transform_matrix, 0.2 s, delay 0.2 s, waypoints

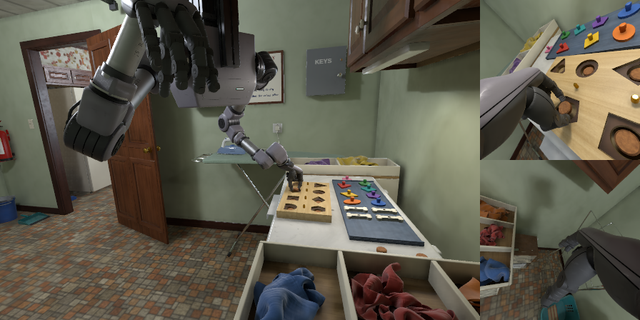R 486 -386 488, 0 0 -100, 100 0 0, 96, tips 15 -12 123, 26 105 124, 5 106 125, -16 106 122, -40 102 103. L 90 378 50, 0 3 -100, -9 -100 -3, 16, tips 14 -23 124, 22 -63 126, 5 -44 67, -12 -41 59, -27 -39 54. Base. Camera 797 -548 460, -75 62 -22, 64 76 -5
right matrix: -0.001 1.000 0.001 0.486 1.000 0.001 0.001 -0.386 0.001 0.001 -1.000 0.488; gripper: 0.096; thumb: 0.015 -0.012 0.123; index: 0.026 0.105 0.124; middle: 0.005 0.106 0.125; ring: -0.016 0.106 0.122; little: -0.040 0.102 0.103
left matrix: 0.996 -0.093 0.003 0.090 -0.093 -0.995 0.028 0.378 0.000 -0.028 -1.000 0.050; gripper: 0.016; thumb: 0.014 -0.023 0.124; index: 0.022 -0.063 0.126; middle: 0.005 -0.044 0.067; ring: -0.012 -0.041 0.059; little: -0.027 -0.039 0.054
base: 0.000 0.000 0.000

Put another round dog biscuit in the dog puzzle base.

right matrix: -0.001 1.000 0.001 0.486 1.000 0.001 0.000 -0.386 0.000 0.001 -1.000 0.488
left matrix: 0.996 -0.092 0.004 0.091 -0.092 -0.995 0.028 0.378 0.001 -0.028 -1.000 0.051; gripper: 0.022; thumb: 0.014 -0.017 0.124; index: 0.022 -0.068 0.126; middle: 0.005 -0.043 0.068; ring: -0.011 -0.041 0.059; little: -0.027 -0.039 0.055
